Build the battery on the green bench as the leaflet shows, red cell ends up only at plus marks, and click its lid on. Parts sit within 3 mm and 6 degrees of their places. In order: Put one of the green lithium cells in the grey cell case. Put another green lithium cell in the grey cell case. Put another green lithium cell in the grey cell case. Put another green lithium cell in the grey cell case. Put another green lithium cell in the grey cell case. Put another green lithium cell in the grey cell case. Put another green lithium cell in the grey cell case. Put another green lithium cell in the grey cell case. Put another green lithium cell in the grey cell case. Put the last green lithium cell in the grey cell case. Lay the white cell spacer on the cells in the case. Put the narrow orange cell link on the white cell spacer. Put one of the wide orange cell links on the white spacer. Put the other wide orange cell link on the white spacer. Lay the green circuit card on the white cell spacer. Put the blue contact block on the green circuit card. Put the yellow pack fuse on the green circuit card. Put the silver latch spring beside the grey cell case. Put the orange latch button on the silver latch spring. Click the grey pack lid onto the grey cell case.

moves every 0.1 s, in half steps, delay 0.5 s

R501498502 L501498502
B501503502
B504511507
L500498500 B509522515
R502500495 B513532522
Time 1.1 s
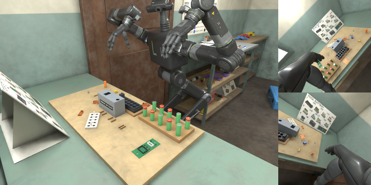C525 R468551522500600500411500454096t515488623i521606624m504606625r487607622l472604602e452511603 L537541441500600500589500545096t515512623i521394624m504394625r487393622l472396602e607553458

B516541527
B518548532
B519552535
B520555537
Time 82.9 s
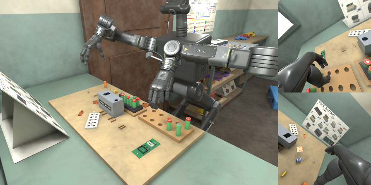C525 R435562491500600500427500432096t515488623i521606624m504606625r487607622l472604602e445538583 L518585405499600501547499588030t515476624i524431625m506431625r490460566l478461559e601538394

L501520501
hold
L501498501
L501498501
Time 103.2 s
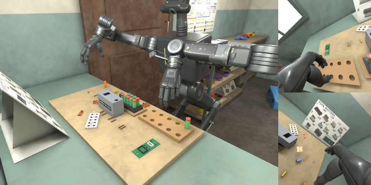C525 R435563491500600500427500432096t515488623i521606624m504606625r487607622l472604602e445538583 L530586408500600500528500596030t515476625i524431625m506431625r491459566l479461560e607537394

L513542490
L503532500
hold
hold
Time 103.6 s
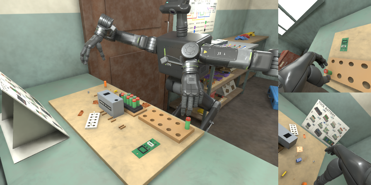C525 R435562491500600500427500432096t515488623i521606624m504606625r487607622l472604602e445538583 L545588395499600500506500600030t515476625i524431625m506431625r491459566l479461560e622542397

hold
hold
hold
L499498504
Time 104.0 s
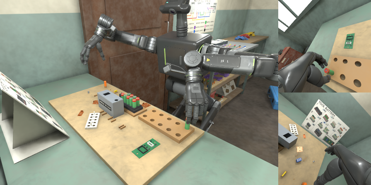C525 R435562491500600500427500432096t515488623i521606624m504606625r487607622l472604602e445538583 L546594394500600500503500600030t515476625i524431625m506431625r491459566l479461560e623545397

hold
hold
hold
Lt500497500i500502500m500502500
Lt500494500i500504500m500504500
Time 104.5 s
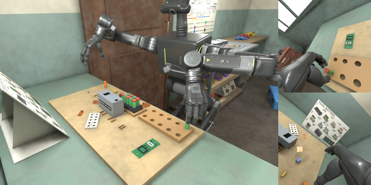C525 R435562491500600500427500432096t515488623i521606624m504606625r487607622l472604602e445538583 L546594394500600500503500600030t515476625i524431625m506431625r491459566l479461560e623545397

Lm500504500
Lt500495500i500504500m500504500
Lt500496500i500504500m500504500
Lt500495500i500504500m500504500
Lt500495500i500504500m500505500
Lt500495500i500504500m500505500
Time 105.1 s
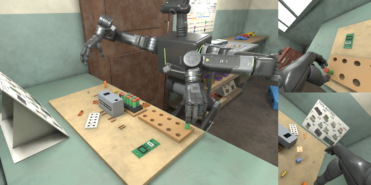C525 R435562491500600500427500432096t515488623i521606624m504606625r487607622l472604602e445538583 L546594394500600500503500600022t515471625i524434625m506434625r491459566l479461560e623545397

Lt500500499i500499500m500505500
Lt500495498i500501499m500501499r500500499
Lt501490497i499503499m500502498r499500497l500500498
Lt501489497
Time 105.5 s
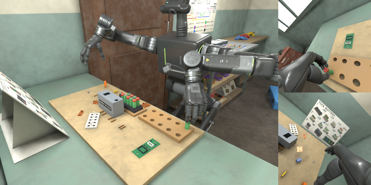C525 R435562491500600500427500432096t515488623i521606624m504606625r487607622l472604602e445538583 L546594394500600500503500600014t515467625i524437625m506438625r491459566l479461560e623545397

Lt501491498r500500497l501500497
Lt500493498r500500497
L501492501i499505499l501499497
L500466503m500504499r500500497
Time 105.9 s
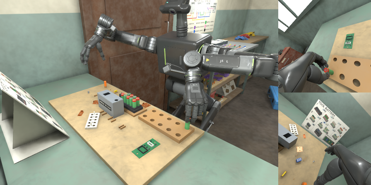C525 R435562491500600500427500432096t515488623i521606624m504606625r487607622l472604602e445538583 L546594394500600500503500600012t515466624i524438625m506440625r490459565l479461559e623545397

L494436506500502500500
L475428523500510500500m500504498r500499497l500500498e472464495
L453440543500520500500e449458495
L432460562500528500500
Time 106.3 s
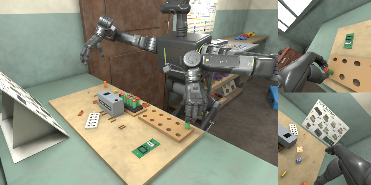C525 R435562491500600500427500432096t515488623i521606624m504606625r487607622l472604602e445538583 L546594394500600500503500600011t515465624i524438626m506439625r490460562l479461556e623545397

L424476571500532500500t501492498m500503499r500499498l500499498
L419484575500534500500
L419486575500534500500e409472499
L419486575501534501500r499499499l500499499e414468506
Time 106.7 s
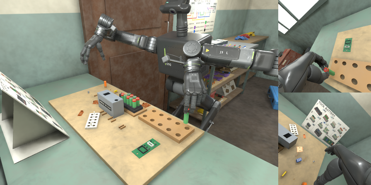C525 R435562491500600500427500432096t515488623i521606624m504606625r487607622l472604602e445538583 L541582398500600500510500599011t515465624i524438626m506440625r490459559l479460553e618538396

L421484574501534501500t501491497i499505498m500504498
L421486574500534500500t501490497
L419486572500534500500i499506498m500505498r500499499
L419486572500534503500
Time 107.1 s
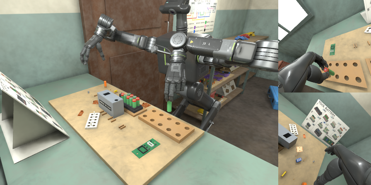C525 R435562491500600500427500432096t515488623i521606624m504606625r487607622l472604602e445538583 L525578413500600500533500595011t515465624i524438626m506439625r490458557l479459551e600533395

L421486574500534503500e421484527
L421484574501534501500
L422486572501534501500
L425488569501532501500
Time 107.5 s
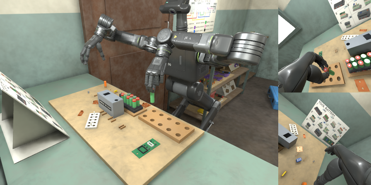C525 R435562491500600500427500432096t515488623i521606624m504606625r487607622l472604602e445538583 L508576428501600500554500584011t515465624i523438625m506440625r490457556l478458551e582528398

L435496562500530503500
L457520542500520503500
L482544519e476518508
L496556504501502501500
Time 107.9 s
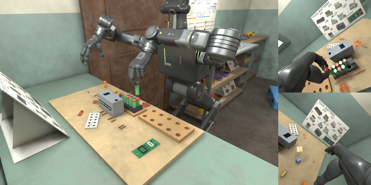C525 R435562491500600500427500432096t515488623i521606624m504606625r487607622l472604602e445538583 L493573441500600500570500571011t515465624i523438625m506440625r490457556l478458551e570526402

L503554500
L503534500
hold
L503498500
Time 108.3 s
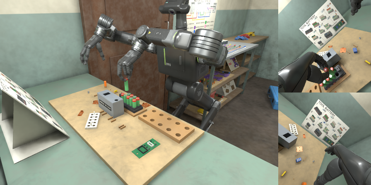C525 R435562491500600500427500432096t515488623i521606624m504606625r487607622l472604602e445538583 L481575452500600500582500558011t515465624i523438625m506440625r490457556l478458551e557527408

hold
hold
L503498500
hold
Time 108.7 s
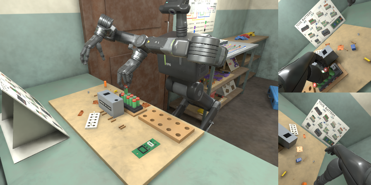C525 R435563491500600500427500432096t515488623i521606624m504606625r487607622l472604602e445538583 L481585452500600501582500558011t515465624i523438625m506440625r490457556l478458551e556532407

L504498499
hold
hold
hold
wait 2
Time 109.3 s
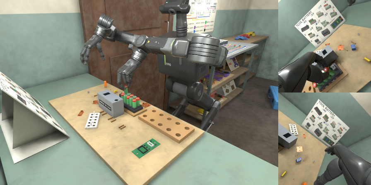C525 R435562491500600500427500432096t515488623i521606624m504606625r487607622l472604602e445538583 L481585452500600500582500558011t515465624i523438625m506440625r490457556l478458551e556532407

hold
L504498499500500503500
L506500494502500507500
L506504494
L506508497
L503508500501500501500
L503508500
L503508500
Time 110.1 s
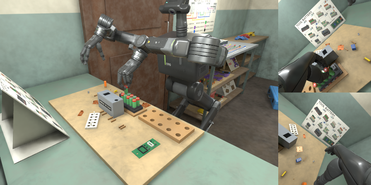C525 R435562491500600500427500432096t515488623i521606624m504606625r487607622l472604602e445538583 L481585451498600500582501558011t515465624i523438625m506440625r490457556l478458551e557532406

L503510500
L503510500
L503508500
L503506500
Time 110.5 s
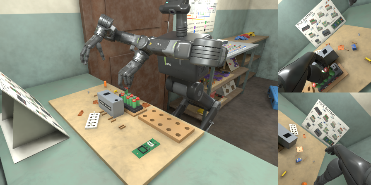C525 R435562491500600500427500432096t515488623i521606624m504606625r487607622l472604602e445538583 L482587451496600502582502558011t515465624i523438625m506440625r490457556l478458551e557534405

hold
hold
hold
Lt500493498i500505499m500503499
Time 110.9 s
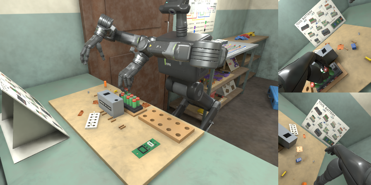C525 R435562491500600500427500432096t515488623i521606624m504606625r487607622l472604602e445538583 L482589451496600502582502558011t515465624i523438625m506440625r490457556l478458551e557535405

Lt500498500i500502500m500501500
Lt500501500i500499500m500499500
Lt500501500i499498500m500499500
Lt500501500i499498500m500498500
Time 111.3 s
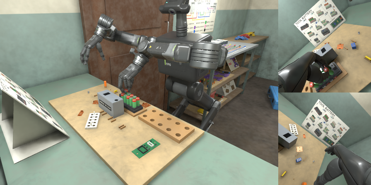C525 R435562491500600500427500432096t515488623i521606624m504606625r487607622l472604602e445538583 L482590451496600502582502558011t515465624i523438625m506440625r490457556l478458551e557536405

Lt500502500i500497500m500497500
Lt500504500r500501501l500500501
Li500499500r500502504l500502504
Li500501500l500501503
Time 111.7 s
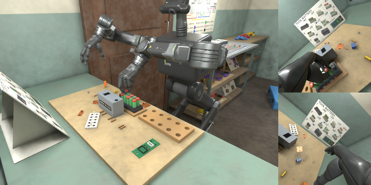C525 R435562491500600500427500432096t515488623i521606624m504606625r487607622l472604602e445538583 L482590451496600502582502558013t515466625i524437626m506439625r490457556l478458551e557536405

Lr500501507l501502505
L501494499t500502500i500499500m500498500r500501505l501500503
L493476490500504500500t500508500i500493500m500493500r500501504l500500503
L480458475500510500500t500513500i500488500m500487500r500500502l500500502
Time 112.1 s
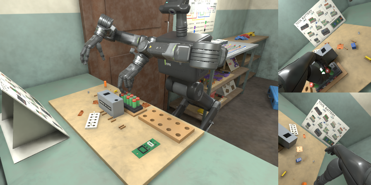C525 R435562491500600500427500432096t515488623i521606624m504606625r487607622l472604602e445538583 L482590451496600502582502558020t515470625i524434626m506436625r490458557l478459552e557535405

L459464450499518499500t500517500i500484500m500484500r500500502e520490491
L441484429499526499500i500487500m500487500l500500501
L429498418499532499500l500500501
L428502417499534499500
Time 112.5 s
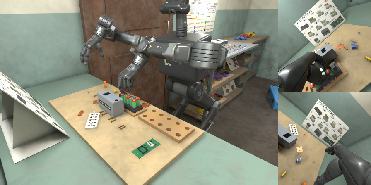C525 R435563491500600500427500432096t515488623i521606624m504606625r487607622l472604602e445538583 L481588450496600502582502557025t515473625i523433626m506433625r490460564l478460557e558535405

L429500418499532501500
L429500418499532501500e480526506
L429500418497532500500l501501501e465522516
L432504421497532500500e452526524
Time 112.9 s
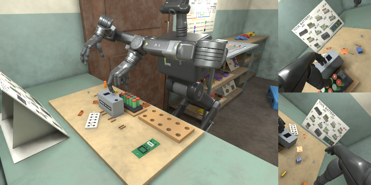C525 R435562491500600500427500432096t515488623i521606624m504606625r487607622l472604602e445538583 L472584440498600502589501545056t515488625i524418626m506418625r490460566l478460558e560534404

L445526436499526501500e457536522
L464550457499516501500
L483558481499508501500
L497552494
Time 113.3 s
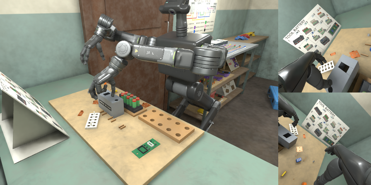C525 R435562491500600500427500432096t515488623i521606624m504606625r487607622l472604602e445538583 L457584423499600501597500524058t515489625i523416626m506416625r490460566l478460559e558540404

L503532500
hold
hold
hold
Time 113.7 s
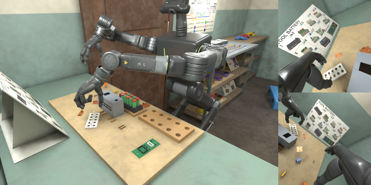C525 R435563491500600500427500432096t515488623i521606624m504606625r487607622l472604602e445538583 L447591411500600500600500508059t515490625i524416626m506416625r490460566l479461560e550546408

hold
hold
L503498500
hold
hold
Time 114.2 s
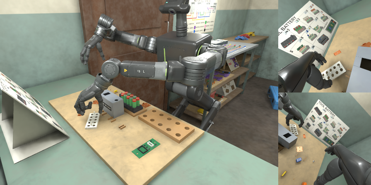C525 R435562491500600500427500432096t515488623i521606624m504606625r487607622l472604602e445538583 L446597411500600500600500508059t515490625i524416626m506416625r490460566l479461560e549551408

L503518503
L503536503500502500500
L504546501
L503538500
L503522500
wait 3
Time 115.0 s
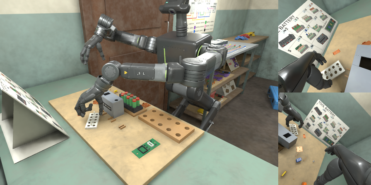C525 R435562491500600500427500432096t515488623i521606624m504606625r487607622l472604602e445538583 L446600411500600500600500507059t515490625i524416626m506416625r490460566l479461560e549553408

hold
hold
L503500500
L503502500
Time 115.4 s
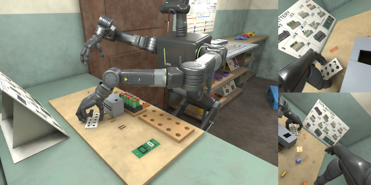C525 R435562491500600500427500432096t515488623i521606624m504606625r487607622l472604602e445538583 L446606411500600500600500507059t515490625i524416626m506416625r490460566l479461560e549556408

L503504500
L503504500
L503504500
L503504500
L503498500
Lt501501500
hold
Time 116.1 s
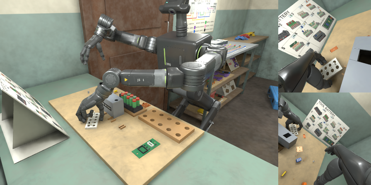C525 R435562491500600500427500432096t515488623i521606624m504606625r487607622l472604602e445538583 L446607411500600500600500507059t515490625i524416626m506416625r490460566l479461560e549556408

hold
hold
hold
Lm500501500
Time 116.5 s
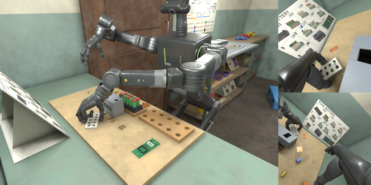C525 R435562491500600500427500432096t515488623i521606624m504606625r487607622l472604602e445538583 L446607411500600500600500507059t515490625i524416626m506416625r490460566l479461560e549556408

Lt500496500i500504500m500505500
hold
Li500504500m500505500
Lt500496500i500505500m500505500
Li500505500m500505500
Lt500496500i500505500m500505500
Lt500496500i500506500m500505500
Lt500500499i500506500m500501500
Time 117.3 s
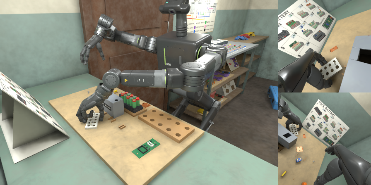C525 R435562491500600500427500432096t515488623i521606624m504606625r487607622l472604602e445538583 L446607411500600500600500507054t515488625i524419626m506420625r490460566l479461560e549556408

Li500507500
Lt500497499i500502499m500502499
Lt500490500i500504499m500504499r500500499l500499499
Lt501485498i499505498m500507498r500500497l501500497
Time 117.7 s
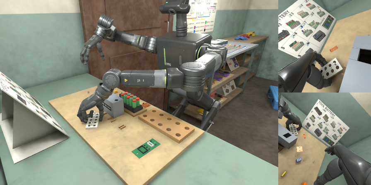C525 R435562491500600500427500432096t515488623i521606624m504606625r487607622l472604602e445538583 L446607411500600500600500507047t515486625i524423626m506425625r490460566l479461560e549556408

Lt501484498i499507499m500507498
Lt501484498i499508499m500508498r500500497l501500497
Lr500500497l500500497
hold
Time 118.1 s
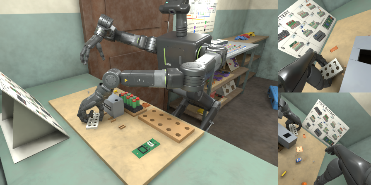C525 R435562491500600500427500432096t515488623i521606624m504606625r487607622l472604602e445538583 L446607411500600500600500507045t515486624i524427626m506427625r490460566l479461560e549556408

Li499508498r500500497l500500498
Lr500499497l500499498
hold
L503488500
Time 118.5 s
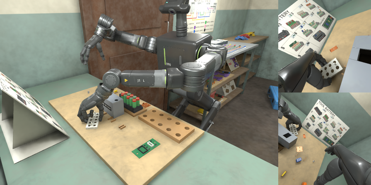C525 R435562491500600500427500432096t515488623i521606624m504606625r487607622l472604602e445538583 L446607411500600500600500507042t515484624i524427626m507427625r490460562l479461556e549556408

L503460500m499508498r500499498l500499498
L503428503
L507402504
L516400510500498500500r499499499l500499499
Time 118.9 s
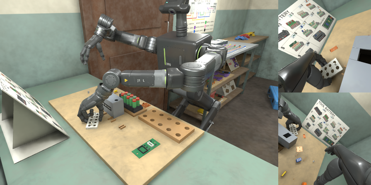C525 R435562491500600500427500432096t515488623i521606624m504606625r487607622l472604602e445538583 L446607411500600500600500507042t515484624i523427625m507427625r490459559l479460553e549556408

L529408519500492500500e518446493
L544430529500484500500
L554454536500474500500
L562476543500466500500
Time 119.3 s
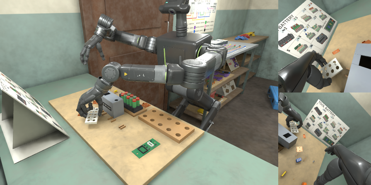C525 R435562491500600500427500432096t515488623i521606624m504606625r487607622l472604602e445538583 L446598412500600500600500507042t515485625i523427625m506428625r490459557l478459551e549553408

L570492548501462499500
L575500552501462499500e534472488
L577504555501462499500e527472492
L579504556500462500500
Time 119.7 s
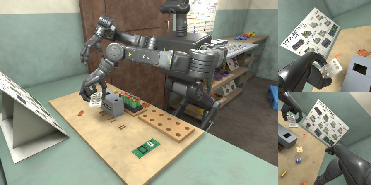C525 R435562491500600500427500432096t515488623i521606624m504606625r487607622l472604602e445538583 L454581417499600500598501517042t515485625i523427625m506428625r490458556l478458551e555541405

L580506555500462500500
L577508552501464499500
L565510545500468497500
L549514536500474497500e490488507
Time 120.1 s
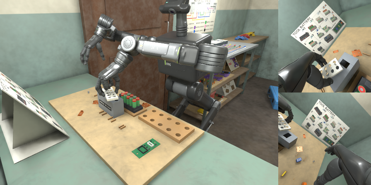C525 R435563491500600500427500432096t515488623i521606624m504606625r487607622l472604602e445538583 L468581427499600500591501542042t515485625i523427625m506428625r490458556l478458551e562536402

L529528522
L514532511
L509524503
hold
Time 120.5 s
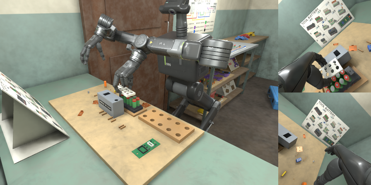C525 R435562491500600500427500432096t515488623i521606624m504606625r487607622l472604602e445538583 L482582437499600500579501562042t515485625i523427625m506428625r490458556l478458551e564533402

L503498500
hold
hold
hold
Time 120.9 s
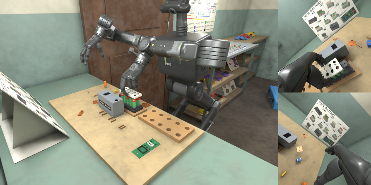C525 R435563491500600500427500432096t515488623i521606624m504606625r487607622l472604602e445538583 L487588441500600500573500568042t515485625i523427625m506428625r490458556l478458551e563533403

hold
hold
L501498499
L499502499501500499500
L497506497501502496500
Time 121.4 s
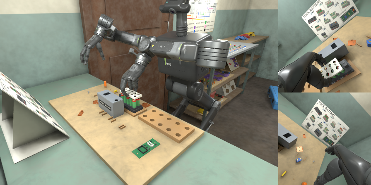C525 R435562491500600500427500432096t515488623i521606624m504606625r487607622l472604602e445538583 L487588441500600500573500568042t515485625i523427625m506428625r490458556l478458551e563534402

L499508499
L500506500
L501506501
L503508500
L503508500
L503506500
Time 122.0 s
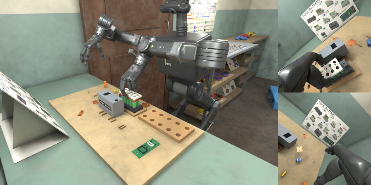C525 R435562491500600500427500432096t515488623i521606624m504606625r487607622l472604602e445538583 L486589440502600500574498568042t515485625i523427625m506428625r490458556l478458551e562535403

L503502500t500484498i500507499r500499499
L503500500
hold
hold
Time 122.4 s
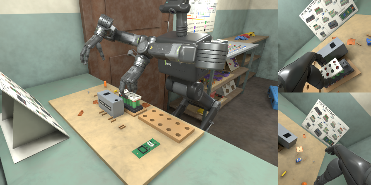C525 R435562491500600500427500432096t515488623i521606624m504606625r487607622l472604602e445538583 L486591440502600500574498567042t515485625i523427625m506428625r490458556l478458551e562536402

Lt500490499i499505500m500505499
Lt500498500i500501500m500501500
Lt500501500i500499500m500499500
Lt500501500i500498500m500498500
